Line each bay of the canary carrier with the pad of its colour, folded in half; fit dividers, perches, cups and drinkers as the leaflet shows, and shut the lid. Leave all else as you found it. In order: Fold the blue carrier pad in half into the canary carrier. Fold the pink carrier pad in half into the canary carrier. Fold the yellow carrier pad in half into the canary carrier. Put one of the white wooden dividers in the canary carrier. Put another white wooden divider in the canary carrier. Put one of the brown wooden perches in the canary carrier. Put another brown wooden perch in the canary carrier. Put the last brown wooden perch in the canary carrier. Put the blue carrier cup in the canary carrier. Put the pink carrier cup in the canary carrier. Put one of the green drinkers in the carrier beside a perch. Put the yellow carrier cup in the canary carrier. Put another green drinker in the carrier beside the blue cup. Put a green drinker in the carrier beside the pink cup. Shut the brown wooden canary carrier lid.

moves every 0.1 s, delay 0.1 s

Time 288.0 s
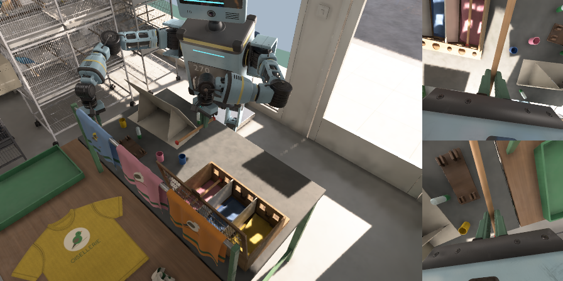C546 R358770537504600494420500440011e373695611 L495735498494600494430500571011e574695505

R517465518501510500500
R518465517501510499500
R520466516500511499500
R523468514500513499500e500486519
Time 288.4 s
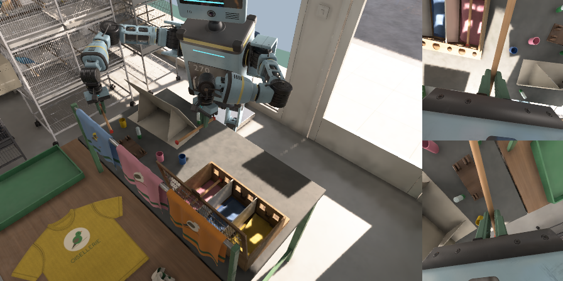C546 R365754544503600494412499453011e370687623 L495735498494600494430500571011e574695505

R528475508500515499500
R534482501501516499500
R537487497501517499500
R538488496500517500500
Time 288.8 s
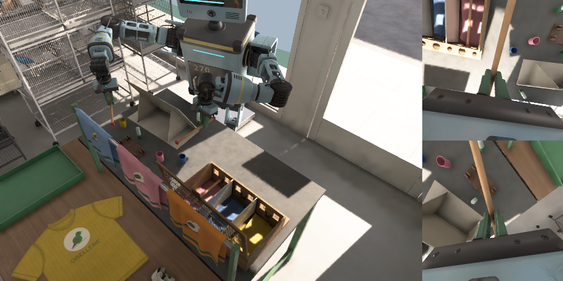C546 R379744547502600493403500475011e371682628 L495735498494600493430500571011e574695506

R538488496500517500500
R538488496500518499500e506485490
R537488496500518499500e508483487
R536488496500517499500e508484487
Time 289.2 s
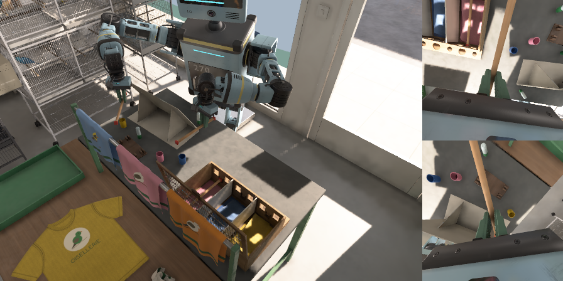C546 R395739546499600493400500501011e373677624 L495735498494600493430500571011e574695506

R529492497500513499500
R520495499500509499500
R510495499
R503499500500501500500
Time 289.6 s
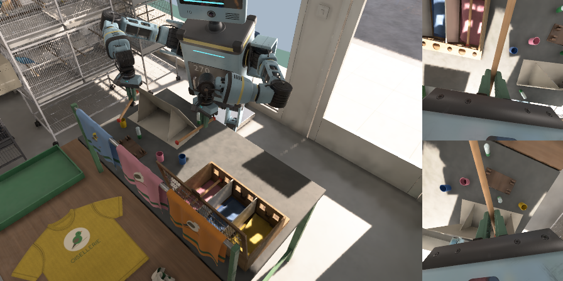C546 R406735545499600493402500519011e376672619 L495735497494600493430500571011e574695505

hold
hold
hold
B500502500
B501504499
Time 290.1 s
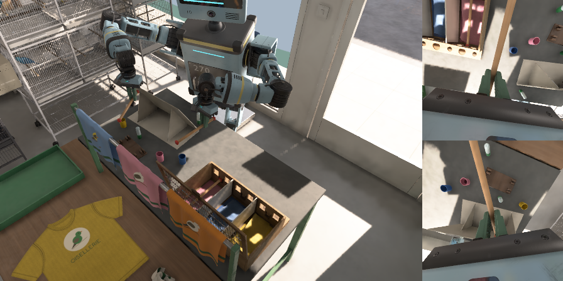C546 R407736545499600493402500519011e376671619 L495735497494600493430500571011e574695505

B501507498
B502511497
B503514497
B503516497
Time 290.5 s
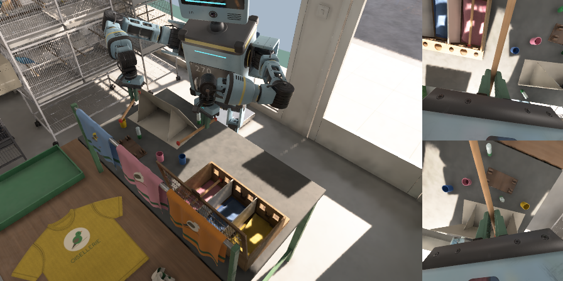C546 R409736544499600493402500520011e379671618 L497735496494600493430500572011e576695503

B503519496
B504522495
B505524494
B505526494
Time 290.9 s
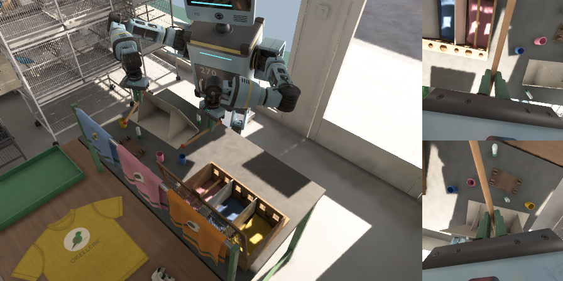C546 R416736540499600493402500521011e386671615 L503735491494600493431500572011e581695498

B505528494
B506530494
B507533493
B507534492
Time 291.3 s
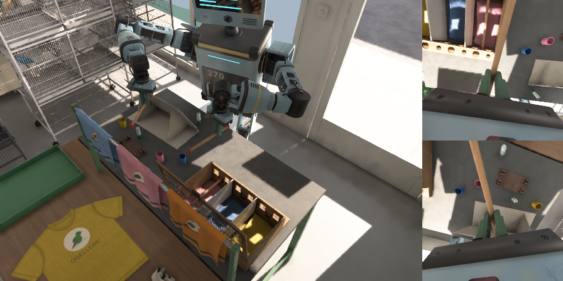C546 R425736534498600493403500523011e396671610 L511735484493600494432500574011e589695489

B507535492
B507536492
B507538492
B507539491
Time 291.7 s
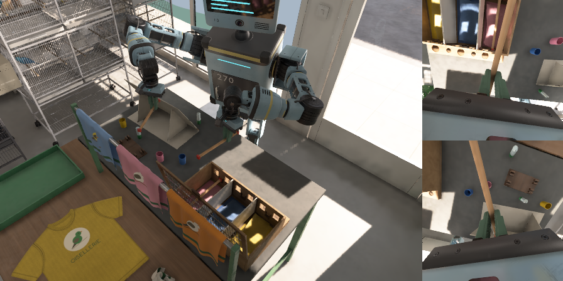C546 R435736528498600493403500525011e409671604 L520735476493600494434500575011e599695479

B507538491
B508539491
B508539492
B507538492
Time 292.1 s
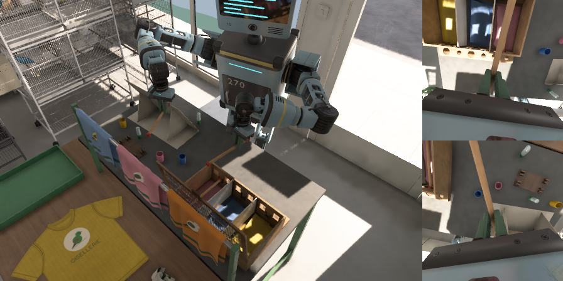C546 R448736519498600493404500528011e423671597 L532735464493600494436500577011e610695466

B507538492
B507538491
B507536492
B507535492
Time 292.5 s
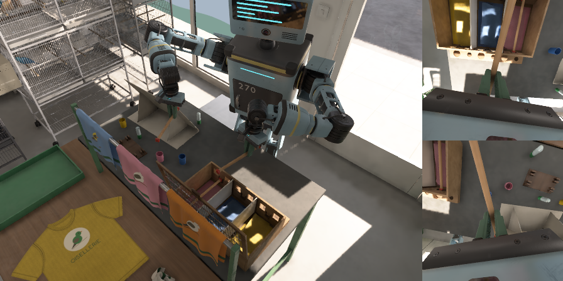C546 R460736511498600493405500531011e437671589 L542735454493600494438500579011e620695454

B507533493
B506532493
B506530493
B505528494
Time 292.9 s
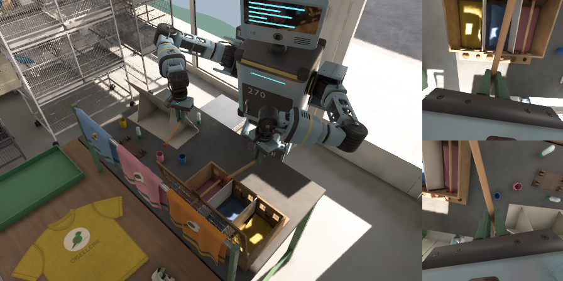C546 R470736504498600493405500533011e448671582 L550735445493600494440500580011e629695443

B505526494
B504523495
B504521495
B504518496
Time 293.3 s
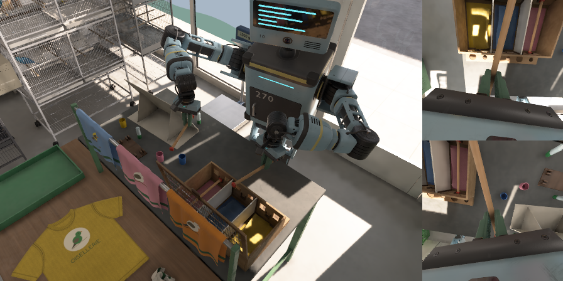C546 R477736498497600494406500534011e458671577 L557735438493600495442500581011e635695434

B503516496
B502513497
B502510498
B501507499
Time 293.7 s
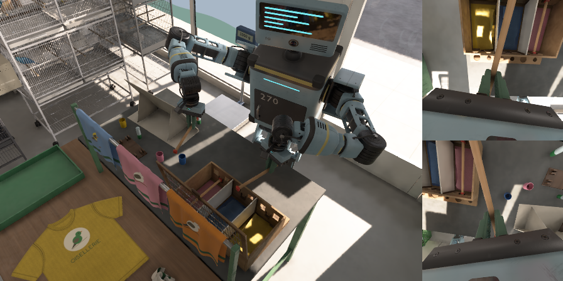C546 R482736495497600494406500535011e463671574 L561735434493600495442500582011e639695429

hold
hold
hold
hold
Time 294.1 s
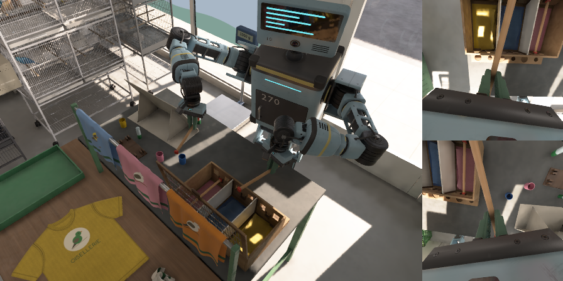C546 R482736495497600494406500535011e465671573 L561735433493600495443500582011e641695428

hold
hold
L499507495500499500500
L496516490500498500500
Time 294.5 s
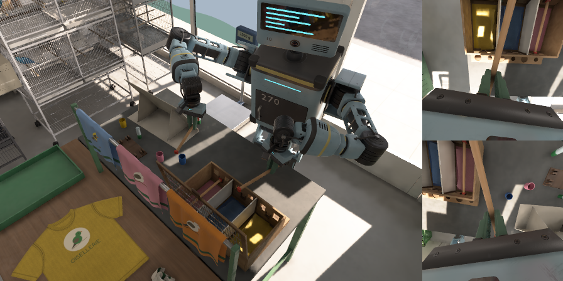C546 R482736495497600493406500535011e465671573 L561735433492600495442500582011e640695428

L495525485500497500500
L494529481500496500500
L493531479500495500500
L493532480499495500500
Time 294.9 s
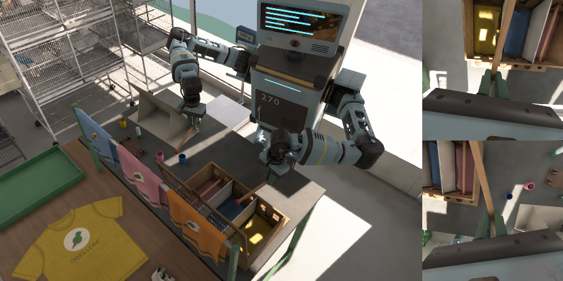C546 R482736495497600494406500535011e465671573 L559747426493600495438500579011e639700427

L494532480499496501500
L494532479500496501500
L494531480500495500500e492511502
L493531481499495500500
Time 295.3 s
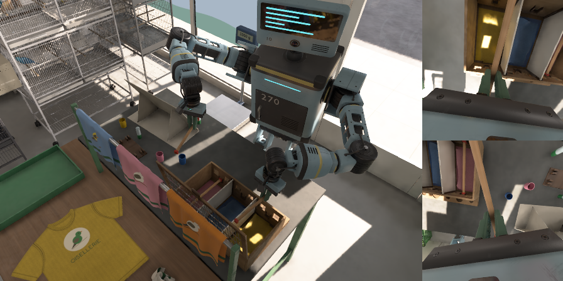C546 R482736495497600493406500535011e465671573 L556761417493600494433500574011e637708428

L494532483499496500500
L496534487500497500500
L497527492500498500500
L498519496500498500500
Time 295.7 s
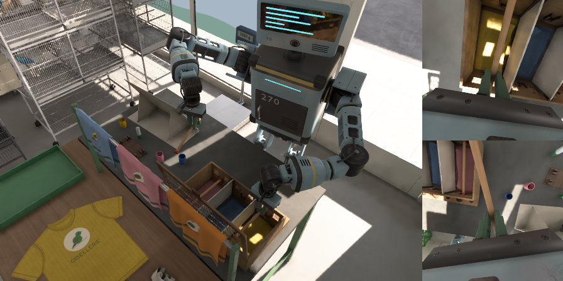C546 R482736495497600494406500535011e465671573 L554775410494600494429500570011e633714429

L499509499
hold
L501500500
hold
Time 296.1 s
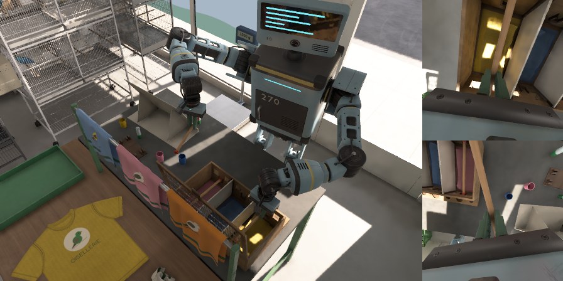C546 R482736495497600493406500535011e465671573 L553779410494600494428500569011e631716430

hold
L500501501
L501502501
L501504501
L501505501
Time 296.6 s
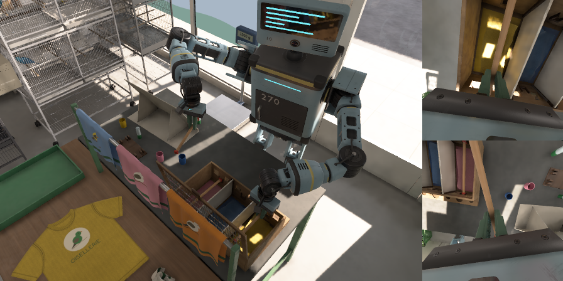C546 R482736495497600493406500535011e465671573 L554779410494600494428500569011e632716430

L500506501
L500506500
L500505500
L500505500
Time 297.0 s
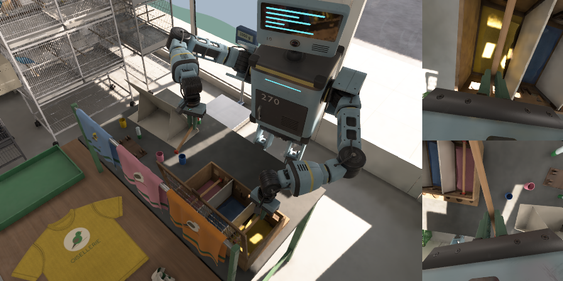C546 R482736495497600494406500535011e465671573 L554782410494600494428500569011e632718430

L500506500
L500506500
L500505500
L500503500
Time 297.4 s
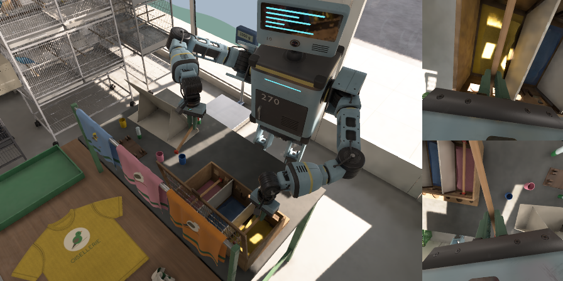C546 R482736495497600493406500535011e465671573 L554784410494600494428500569011e632719430

hold
hold
L500505499
L500510499
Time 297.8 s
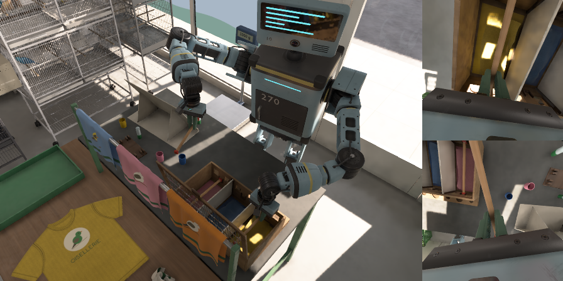C546 R482736495497600493406500535011e465671573 L554785410494600494428500569011e632719430

L501512499e499502500
L501511500
L500511500
L500511499
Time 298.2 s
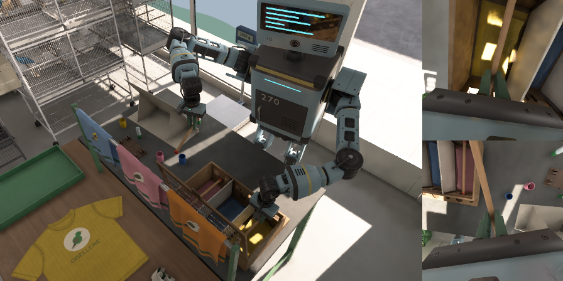C546 R482736495497600494406500535011e465671573 L554790410494600494428500569011e631721431

L500509499
L500506500
L500505501
L500505500
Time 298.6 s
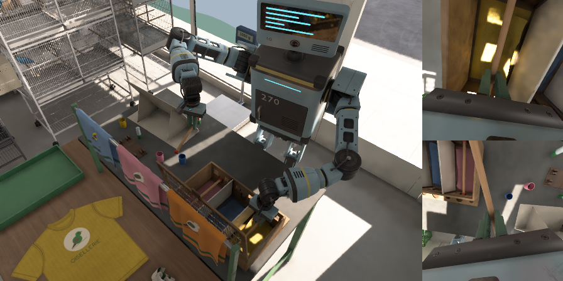C546 R482736495497600493406500535011e465671573 L554794410494600494428500569011e631723431

L500505500
L500504500
L500505500
L500505500
